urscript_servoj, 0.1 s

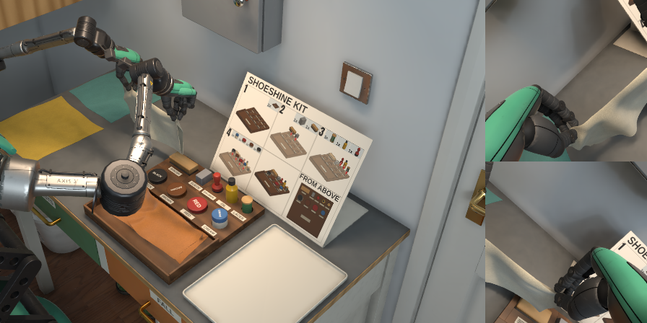R joints 80 39 -63 94 53 -76 40, 611 -127 190, 1 0 -100, 98 18 1, 0, tips 16 34 124, 23 46 124, 6 44 124, -10 43 56, -22 42 51. L joints 76 29 -58 94 45 -86 45, 598 74 188, -1 0 -100, -99 12 1, 0, tips 17 -37 124, 26 -50 125, 6 -47 125, -10 -43 56, -22 -42 51. Torso joints 240. Base. Camera -165 -1253 1172, 51 57 -65, 75 -66 1
servoj([1.3981, 0.6874, -1.1058, 1.6492, 0.9336, -1.3352, 0.6906]) # right
rq_move(255) # right
set_thumb([0.016, 0.034, 0.124]) # right
set_index([0.023, 0.046, 0.124]) # right
set_middle([0.006, 0.044, 0.124]) # right
set_ring([-0.010, 0.043, 0.056]) # right
set_little([-0.022, 0.042, 0.051]) # right
servoj([1.3226, 0.5090, -1.0116, 1.6409, 0.7771, -1.4990, 0.7865]) # left
rq_move(255) # left
set_thumb([0.017, -0.037, 0.124]) # left
set_index([0.026, -0.050, 0.125]) # left
set_middle([0.006, -0.047, 0.125]) # left
set_ring([-0.010, -0.043, 0.056]) # left
set_little([-0.022, -0.042, 0.051]) # left
set_torso([0.240])
set_base([0.000, 0.000, 0.0000])

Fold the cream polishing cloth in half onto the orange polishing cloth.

servoj([1.3685, 0.7710, -1.0870, 1.7535, 0.9568, -1.3451, 0.6997]) # right
set_thumb([0.018, 0.060, 0.114]) # right
set_index([0.019, 0.036, 0.119]) # right
set_middle([0.005, 0.036, 0.118]) # right
set_ring([-0.011, 0.043, 0.056]) # right
set_little([-0.021, 0.041, 0.052]) # right
servoj([1.3175, 0.5109, -1.0317, 1.7170, 0.7733, -1.5388, 0.8522]) # left
set_thumb([0.018, -0.060, 0.114]) # left
set_index([0.021, -0.040, 0.120]) # left
set_middle([0.005, -0.035, 0.118]) # left
set_ring([-0.011, -0.043, 0.055]) # left
set_base([0.000, 0.000, -0.0001])
